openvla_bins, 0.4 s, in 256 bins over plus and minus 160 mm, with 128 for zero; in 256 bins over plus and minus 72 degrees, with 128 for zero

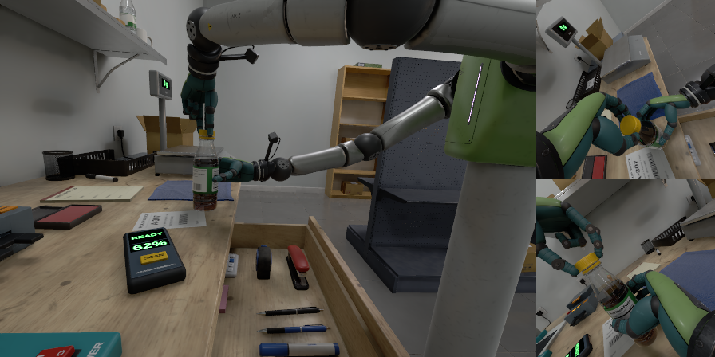R -159 -10 634, -58 33 -75, -81 -32 48, 51, tips 16 13 124, 21 80 125, 4 78 125, -12 74 122, -28 76 110. L -157 -119 608, -6 98 20, 38 21 -90, 31, tips 22 -23 124, 23 -71 125, 6 -68 124, -10 -41 57, -22 -41 52. Camera 376, 6 -98 -21

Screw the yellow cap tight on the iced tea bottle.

128 128 128 128 128 128 97 128 128 128 128 128 128 128 128 128 128 128 128 128 128 128 128 128 128 128 141 130 43 125 128 127 128 128 128 128 127 128 128 127 127 128 128 128
